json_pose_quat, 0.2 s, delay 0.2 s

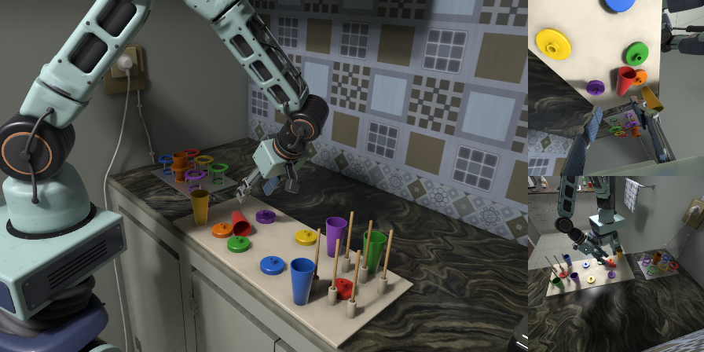R 397 -226 118, 28 53 -80, -88 47 0, 63. Base. Camera -378 -642 560, 81 41 -42, 46 -89 2
{"arm": {"position": [0.397, -0.226, 0.118], "rotation": [0.273, -0.488, 0.813, 0.165], "gripper": 0.063}, "base": [0.000, 0.000, 0.000]}

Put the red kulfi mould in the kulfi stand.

{"arm": {"position": [0.387, -0.245, 0.100], "rotation": [0.306, -0.419, 0.841, 0.155]}}
